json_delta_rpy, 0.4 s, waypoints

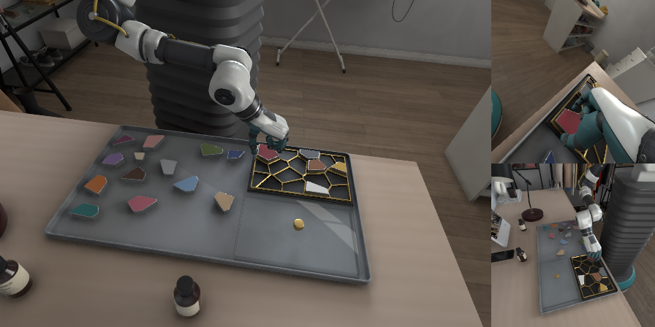R 333 -319 34, 0 0 -100, 86 51 -1, 34, tips 15 13 125, 14 80 126, 7 44 74, -10 40 66, -21 39 59. Base. Camera 488 -883 544, -25 67 -70, 92 40 5

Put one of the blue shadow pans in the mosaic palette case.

{"arm": {"position": {"x": -3.4, "y": -4.1, "z": 21.6}, "rotation": {"roll": 0.0, "pitch": 0.0, "yaw": 2.5}, "grip": 0.30, "thumb": {"thumb_x": 1.0, "thumb_y": 5.0, "thumb_z": -1.0}, "index": {"index_x": 1.0, "index_y": -6.0, "index_z": -1.0}, "middle": {"middle_x": 0.0, "middle_y": 0.0, "middle_z": 0.1}, "ring": {"ring_x": -0.1, "ring_y": 0.1, "ring_z": -0.2}, "little": {"little_x": 0.3, "little_y": 0.0, "little_z": 0.0}}}
